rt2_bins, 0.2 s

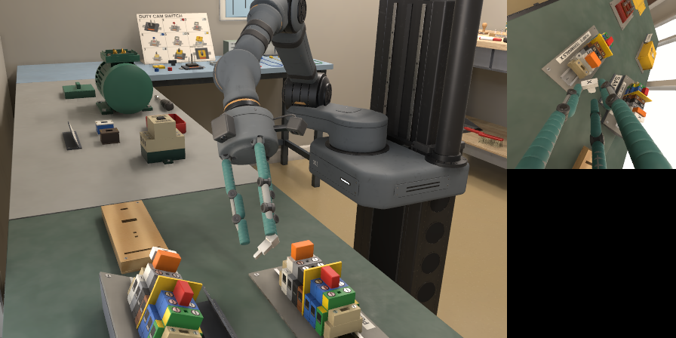R 468 344 79, 14 70 -70, -9 71 69, 40. Base. Camera 756 975 437, -37 -86 -35, -92 40 1

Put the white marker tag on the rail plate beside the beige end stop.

0 123 131 130 137 161 104 201 128 128 128
